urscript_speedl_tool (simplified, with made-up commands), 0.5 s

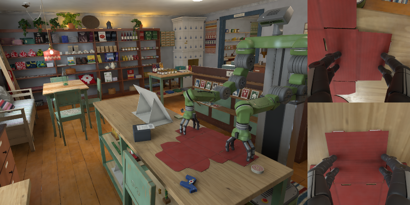R 227 590 1257, 0 100 0, 83 0 55, 108, tips 18 -61 147, 18 63 147, -18 62 147, -18 -61 147. L 442 590 934, -1 100 0, 56 1 -83, 96, tips 18 61 146, 18 -50 147, -18 -59 147, -18 60 147. Base. Camera 607, -1 29 96, 100 5 0

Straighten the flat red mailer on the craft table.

right: speedl(in_tool([0.001, 0.001, 0.002, 0.00, 0.01, 0.00]), a=5)
right: rq_move(37)
right: set_thumb([0.000, -0.010, -0.003])
right: set_index([0.000, 0.014, -0.003])
right: set_middle([0.000, 0.018, -0.003])
right: set_ring([0.000, -0.015, -0.005])
left: speedl(in_tool([0.001, -0.002, 0.003, 0.01, 0.00, 0.00]), a=5)
left: rq_move(19)
left: set_thumb([0.000, 0.000, 0.000])
left: set_index([0.000, -0.008, -0.001])
left: set_middle([0.000, 0.005, 0.000])
left: set_ring([0.000, -0.006, 0.001])
set_base([0.000, 0.000, 0.000])
